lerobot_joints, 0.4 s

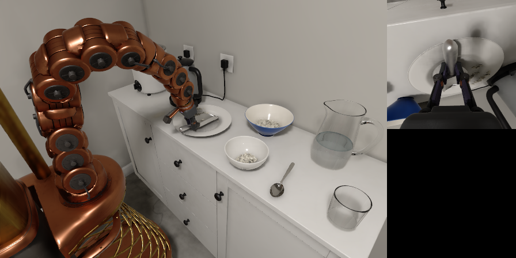R joints 9 4 16 30 -31 12 8, 513 -66 39, 31 15 -94, 4 98 18, 17. Torso joints 440. Camera 12 -690 570, 52 64 -57, 74 -66 -7
{"j1.pos": 9.0, "j2.pos": 3.7, "j3.pos": 16.1, "j4.pos": 30.1, "j5.pos": -30.9, "j6.pos": 11.6, "j7.pos": 7.8, "grip.pos": 17, "t1.pos": 440.0}

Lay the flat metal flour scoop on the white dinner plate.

{"j1.pos": 9.0, "j2.pos": 3.7, "j3.pos": 16.2, "j4.pos": 30.1, "j5.pos": -30.9, "j6.pos": 11.6, "j7.pos": 7.7, "grip.pos": 31, "t1.pos": 440.0}
